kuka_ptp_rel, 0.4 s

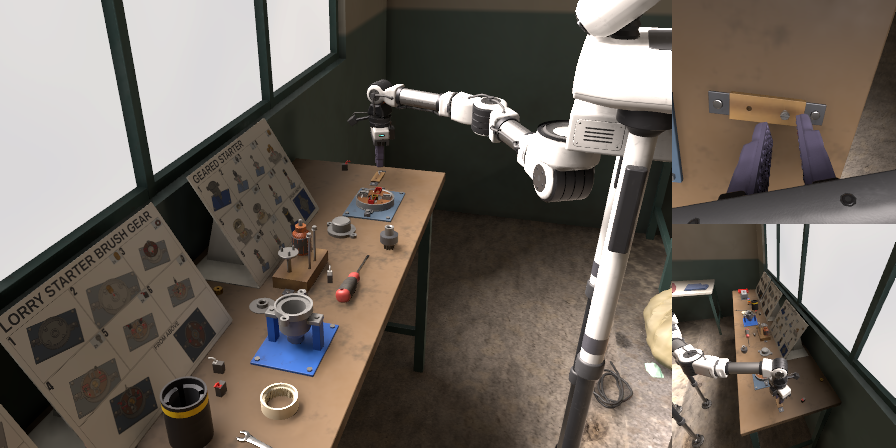R joints 58 94 -93 48 -85 91 -37, 806 -390 51, 0 0 -100, 44 -90 0, 22. Torso joints 564. Base. Camera 187 1330 793, 36 -81 -47, -92 -40 -3

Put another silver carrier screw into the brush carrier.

PTP_REL {A1 -0.48, A2 -0.97, A3 -0.44, A4 -0.64, A5 -0.70, A6 -0.66, A7 -12.49}
